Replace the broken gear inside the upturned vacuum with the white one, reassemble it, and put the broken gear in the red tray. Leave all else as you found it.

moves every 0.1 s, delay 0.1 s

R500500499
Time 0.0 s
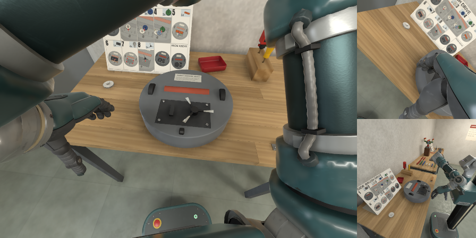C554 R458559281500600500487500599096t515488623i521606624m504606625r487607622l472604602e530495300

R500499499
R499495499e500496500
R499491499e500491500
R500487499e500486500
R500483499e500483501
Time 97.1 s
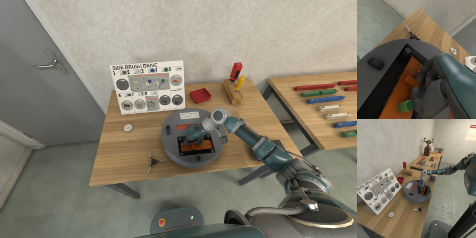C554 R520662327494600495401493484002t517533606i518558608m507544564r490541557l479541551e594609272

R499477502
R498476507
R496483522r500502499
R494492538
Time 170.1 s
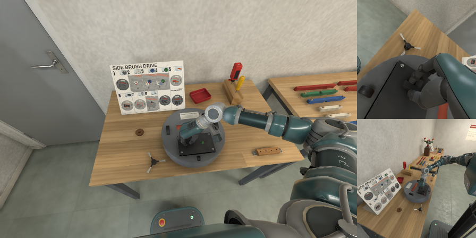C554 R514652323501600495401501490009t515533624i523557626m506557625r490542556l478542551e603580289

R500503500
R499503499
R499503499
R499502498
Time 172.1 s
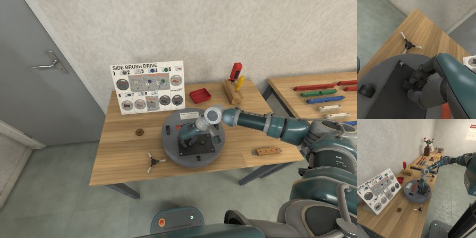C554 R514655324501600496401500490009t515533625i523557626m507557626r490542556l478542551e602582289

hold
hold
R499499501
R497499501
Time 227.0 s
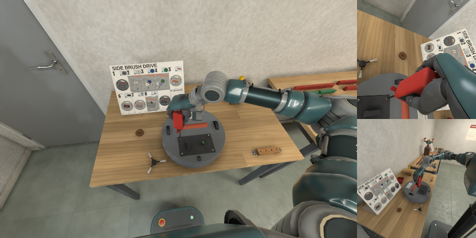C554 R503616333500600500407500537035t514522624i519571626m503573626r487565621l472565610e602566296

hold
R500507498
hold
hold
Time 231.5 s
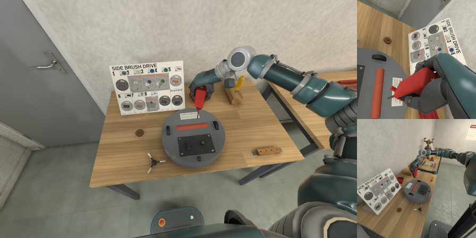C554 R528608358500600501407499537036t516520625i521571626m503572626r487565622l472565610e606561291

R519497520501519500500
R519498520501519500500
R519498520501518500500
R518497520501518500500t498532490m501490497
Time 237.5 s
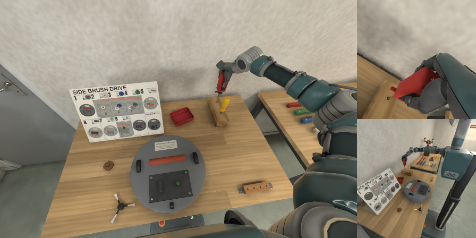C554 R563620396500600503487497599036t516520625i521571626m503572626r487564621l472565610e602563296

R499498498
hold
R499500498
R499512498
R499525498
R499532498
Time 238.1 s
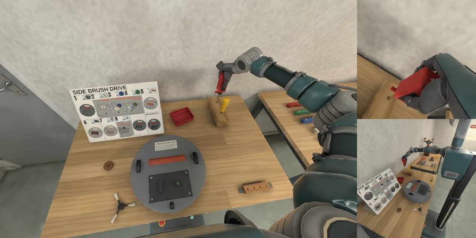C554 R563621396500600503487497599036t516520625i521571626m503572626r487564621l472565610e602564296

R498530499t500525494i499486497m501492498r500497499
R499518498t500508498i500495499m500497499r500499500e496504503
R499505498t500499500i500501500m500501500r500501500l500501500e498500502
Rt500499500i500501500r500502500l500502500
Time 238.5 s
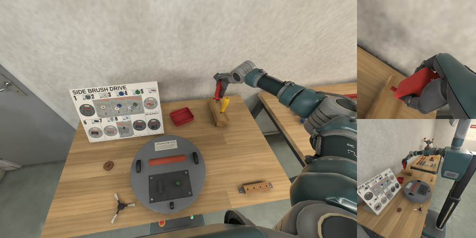C554 R562634396500600503487497599037t516520625i521571626m504572626r487564621l472565610e600568296

Rt500499500i500502500m500502500r500502500l500503500
Rt500499500i500502500m500502500r500503500l500503500
Rt500495499i500505499m500506499r501508500l500507500
Rt500492499i500509499m500510499r501515500l500516500
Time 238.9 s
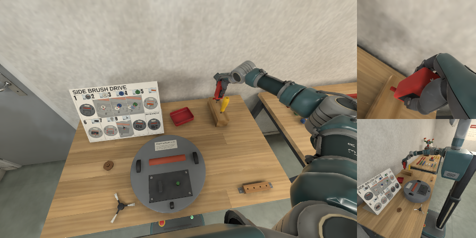C554 R563633396500600503487497599042t516517625i521574626m503574626r487566621l472568610e600568296

Ri500509500r501514500l500516500
Ri500506500m501504500r500511500
Rt499499500
hold
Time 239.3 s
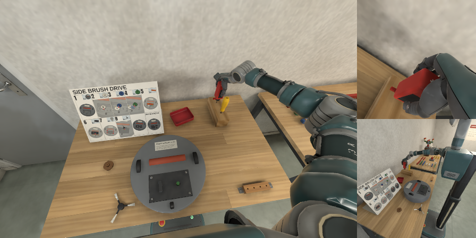C554 R563633396500600503487497599058t516510624i521583626m504584625r488582621l472585610e600568297

hold
hold
R499490498t500495500i500505500m500505500r500505500l501503500
R499479498i500506500m500506500r500506500
R499467499t500495500
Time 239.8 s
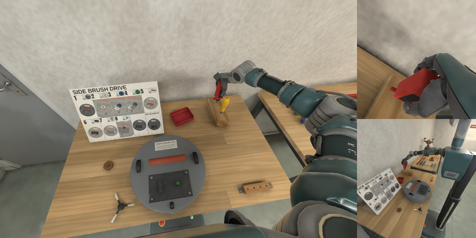C554 R563632396500600503487498599060t515509624i521585625m504584625r488585621l472587610e600567296

R499461498l500503499
R499465498
R499474499
R499486499
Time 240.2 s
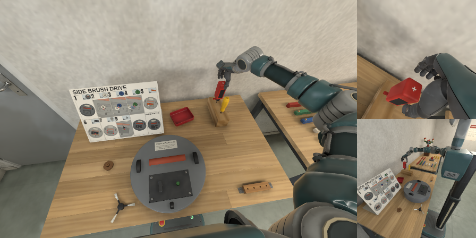C554 R563618396500600503487497599070t515504624i521589625m504589625r488590621l473590609e602563296

hold
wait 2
Ri500501500m500499500
Rt500496500i498505500m500489498r500493499l500499500
Rt500490500i496511500m500466482r500469490l502481502
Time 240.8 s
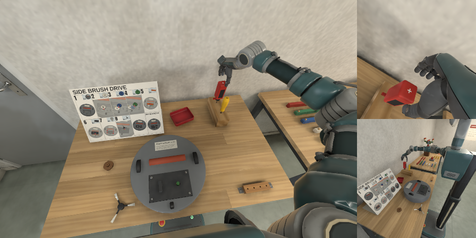C554 R563615396500600503487497599070t515504624i521590625m504589625r488590621l473591609e602562296

Rt500486499i495513498m501459463r502453466l506456490
Rt500488499i496510498m502468458r503461450l507450464
Rm502487471r502482457l504470454
Rm501496487l500493465
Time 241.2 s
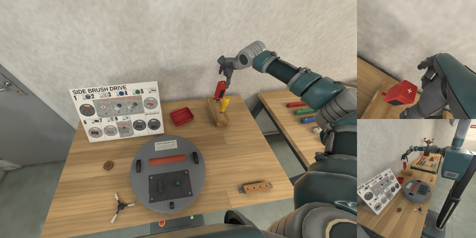C554 R563615396500600503487497599069t515491624i516603624m505547591r489543589l478546598e602562296

Rm500499494l500501485
Rm500500495r500500498
Rl501500498 B498501500
Rl501500498 B492506501
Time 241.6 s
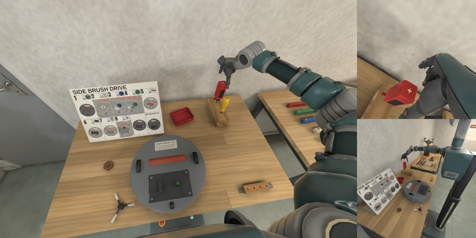C554 R563615396500600503487497599071t515488623i515605624m506543576r490540567l479538563e602562296

B483514502
Rl500500498 B472524502
B462531502
B455536503
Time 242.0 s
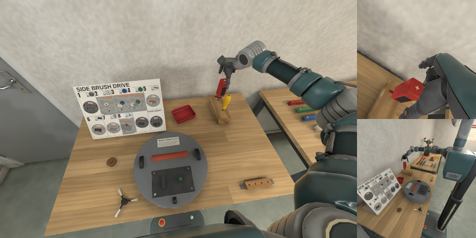C554 R562615395500600502487498599071t515488623i515605624m506543574r490540566l479538561e601561294

B452539504
B452540504
B454538504
B459534503
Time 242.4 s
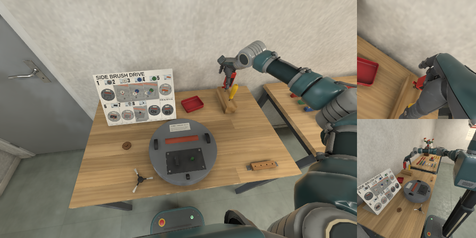C554 R563614396500600503487497599071t515488623i515605624m506543574r490540566l479539560e602562296

B466528502
B475520502
B485511502
hold
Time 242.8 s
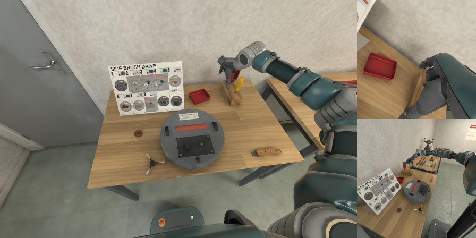C554 R563614397500600503487497599071t515488623i515605624m506543574r490540566l479539560e603562297

hold
hold
hold
hold
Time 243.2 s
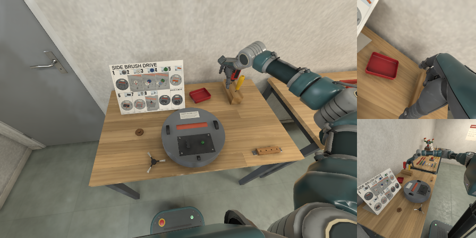C554 R563615396500600502487498599071t515488623i515605624m506543574r490540566l479539560e601562296

hold
hold
hold
hold
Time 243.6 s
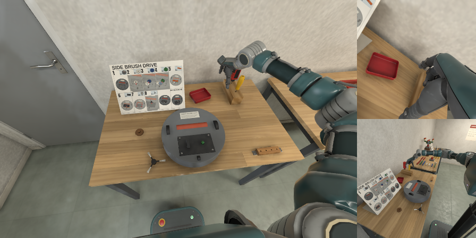C554 R563615396500600503487497599071t515488623i515605624m506543574r490540566l479539560e602562296

hold
R493502493500498500500t501504501i500490502
R486505486500496500500t500509501i500485501
R477509476500493500500t500511501i500484501
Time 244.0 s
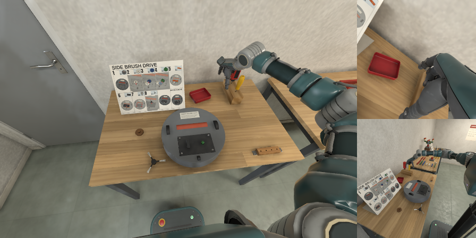C554 R561616395500600503485497599066t515490624i515600625m506543574r490540566l479539560e602562295

R469512468500491499500t500513500i500488500
R464513464500490499500t500512500i500488500
R463512463500489500500t500512500i500490500
R462511463499489500500t500512500i500495500
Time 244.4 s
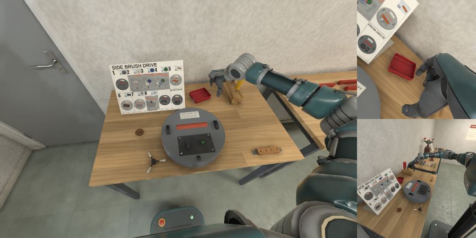C554 R548621382501600503472497596042t515506624i515582625m506543574r490540566l479539560e605564292

R462511462499489500500t500503500i500497500e501503498
R462511462499489500500t501510499i501488498m500500498r500500498l500501498e500503499
R462511463499489500500t500501500i500499500m500500501r500499500l500500499e498505501
R462512463499489500500i500499500m500500501r500500501e496507503
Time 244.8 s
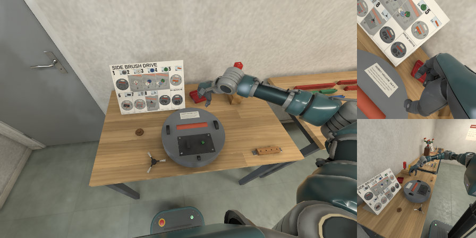C554 R532626366500600502457498590027t515516624i516572625m506543573r490540565l478539559e606566291

R462511463500489500500t499499500i499506501m500500501r500500501e495507504
R462511462500489500500t500501500
R462511462499489500500
R462511462499489499500
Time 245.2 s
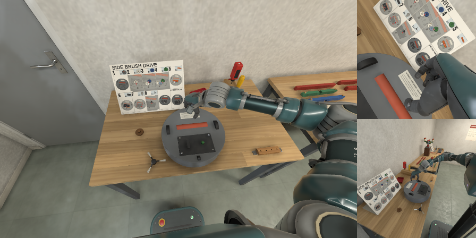C554 R516630351500600502443499582029t515516624i515577625m506543574r490540566l478539559e604569293

R462511463500489499500
R462511463500488500500
R463511462499489500500
R463511462499489500500e480513512
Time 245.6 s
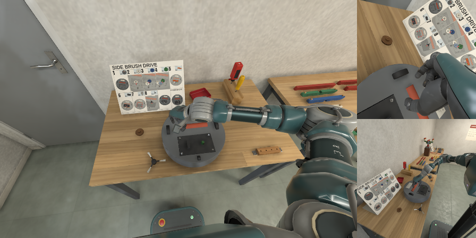C554 R500635335501600501430500571029t515517624i515578625m506543574r490540566l478539559e598575297

R462511462500489500500e477513513
R462511463500489500500
R463513464500489500500
R468520468500489500500
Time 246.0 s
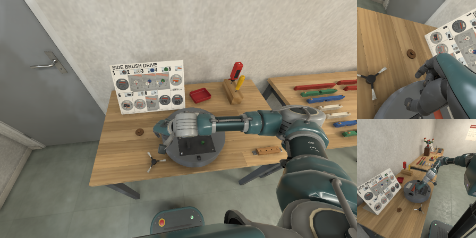C554 R484640320500600501419500559029t515517624i515578625m506543574r490540566l478539559e588581303

R473527473500489500500
R480536480499489500500
R486541486500490500500e486516498
R491535490500493500500
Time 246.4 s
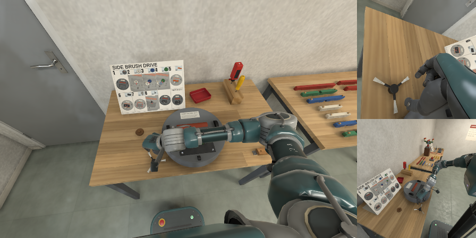C554 R474653310501600500411501545029t515517624i515578625m506543574r490540566l478539559e578590304

R493523493500495500500
R496511496500497500500
hold
R500500499
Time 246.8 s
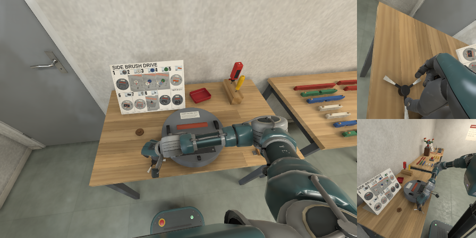C554 R472662308501600500408501539029t515517624i515578625m506543574r490540566l478539559e574594304

hold
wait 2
R499500500
R500501500
hold
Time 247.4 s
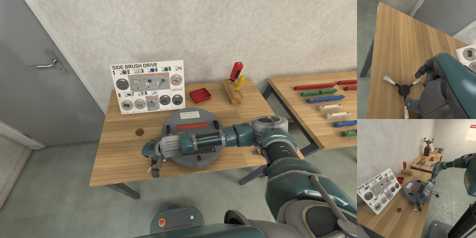C554 R472662308501600500408501539029t515517624i515578625m506543574r490540566l478539559e574594303

hold
hold
R498509500500501500500
R498519500500502500500
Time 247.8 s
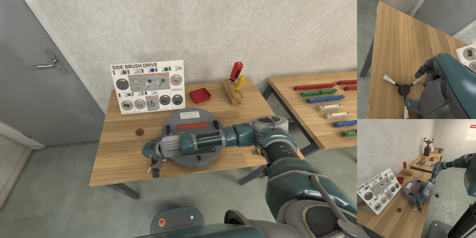C554 R472662308501600500408501539029t515517624i515578625m506543574r490540566l478539559e575594303

R498522500
R498519500
R499514500
R500510499
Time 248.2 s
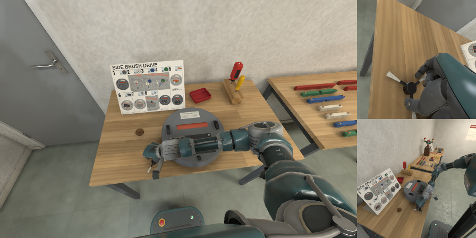C554 R471671308501600500409501541029t515517624i515578625m506543574r490540566l478539559e573599301

R500505499
R499502499
R499500499500501500500
Rt500503500i500497500
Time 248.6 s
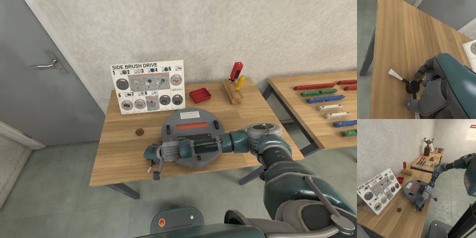C554 R471673308501600500409501541029t515517624i515578625m506543574r490540566l478539559e573600300

Rt500505500i500495500
Ri500495500
Rt500504500i500495500
Rt500504500i500495500
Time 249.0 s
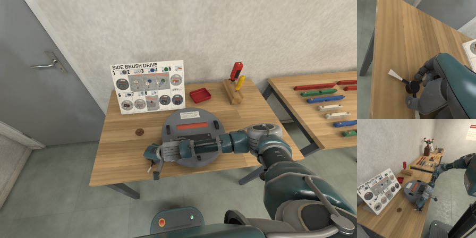C554 R472673308501600500409501541022t515521624i515573625m506543574r490540566l478539559e573600300

Ri500495500
Rt500504500i500495500
Rt500504500i500495500
Rt500504500i500495500
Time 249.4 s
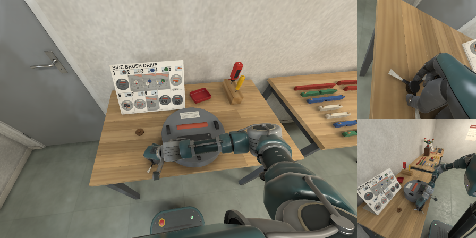C554 R472673308501600500409501541015t515525624i515567626m506543574r490540566l478539559e573600300

Rt500504500i500494500
Rt500499500i500496500
Rt500506499i501493498m500500499r500500499
R499500499t501513496i502487495m500500497r500500497l501501498
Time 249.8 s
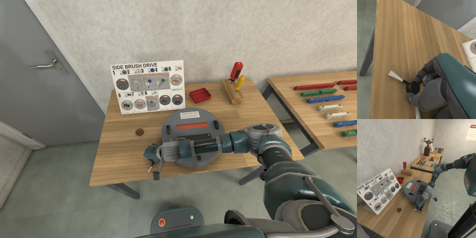C554 R472673308501600500409501541013t515526625i515564626m506543574r490540566l478539559e573600300

Rt502520494i503484494l501501497
Rm500500497r500500497
Rt501519494i502483494m500500497r500500497l501500498
Rt501519494i502483494m500500497r500500497l501500498
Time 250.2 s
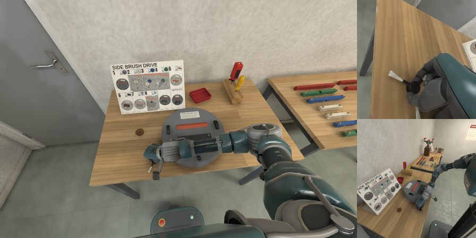C554 R471673308501600500409501541010t516528624i516562625m506543571r490540563l479540556e573600300

Rm500500497r500500497l500500498
Rt502520494i503482494m500500497r500500497l500500498
Rm500500497l500500498
Rm500500497r500501497l500501498
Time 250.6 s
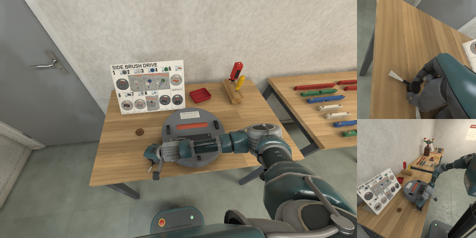C554 R471673308501600500409501541010t515528624i515562625m506544567r490540559l479540554e573600300

R499498499m500500497l500501498
R499493499
R500485500
R502474500m500501499r500501499l500501499e506484508
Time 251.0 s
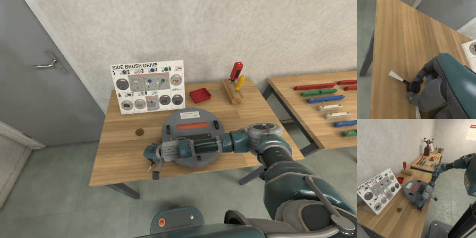C554 R471671308501600500409501541010t515528624i515563625m507544564r490541557l478541552e573600300

R504463501
R509455502
R513452502r499502499
R523461505
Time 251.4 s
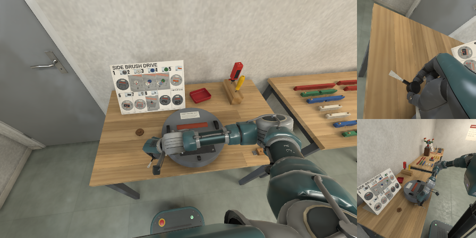C554 R474655309501600500409500542010t515528624i515563625m507545563r490542556l478542551e577592304

R533475508499499500500
R542488512e540471487
R548495513e542471481
R551499514
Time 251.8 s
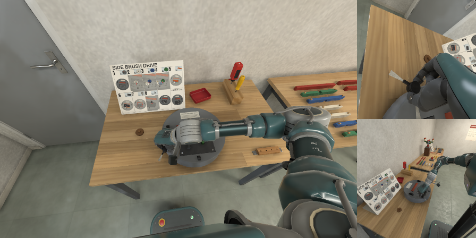C554 R490645314500600499409500541010t515528624i515563625m507545563r490543556l478542551e590580301

R551500514
R551500514
R551500514500499500500
R551501514
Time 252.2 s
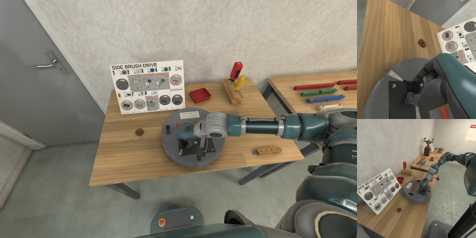C554 R512645320500600499409500541010t515528624i515563625m507545563r490543556l478542551e606570290

R548502513
R538504510501500499500
R526505507
R512504503
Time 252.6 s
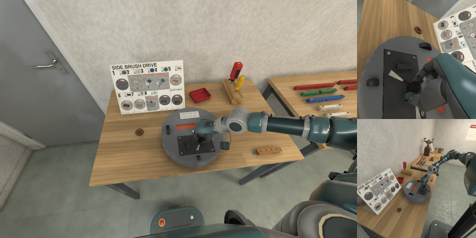C554 R531647325500600500408500540010t515528624i515563625m507545563r490543556l478542551e615563278

hold
hold
hold
hold
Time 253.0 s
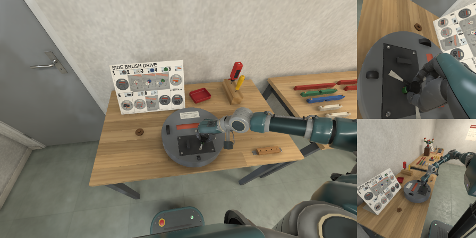C554 R533647326500600500408501540010t515528624i515563625m507545563r490543556l478542551e616563277

hold
R498503498500500499500
R498506497500500498500
R498508497500500498500e497500505
R499507498
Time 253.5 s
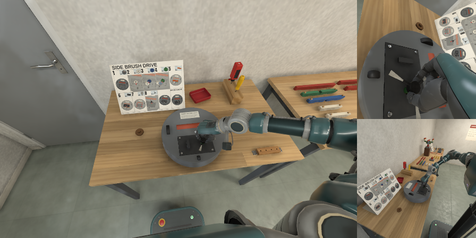C554 R533649325502600499408502540010t515528624i515563625m507545563r490543556l478542551e615563278

R499507499
R499507498
R499504499
R499501499
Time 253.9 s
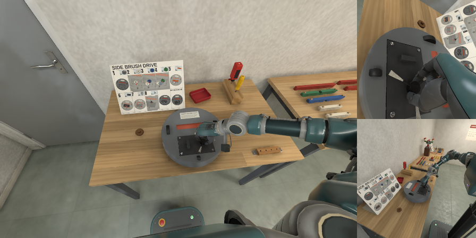C554 R533652325503600499408503540010t515528624i515563625m507545563r490543556l478542551e614564279

hold
hold
Rt501510497i501490497
Rt501500500i500499500
Rt500499500i500501500
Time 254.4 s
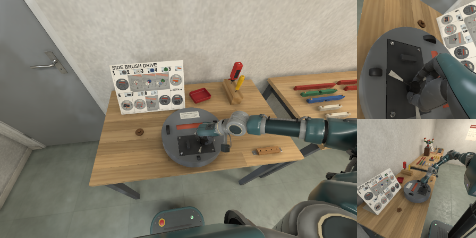C554 R533652325503600499408503540010t515528624i515563625m507545563r490543556l478542551e614564279

Rt500499500i500502500
Rt500499500i500502500
Rt500498500i500502500
Rt500496500i500504500
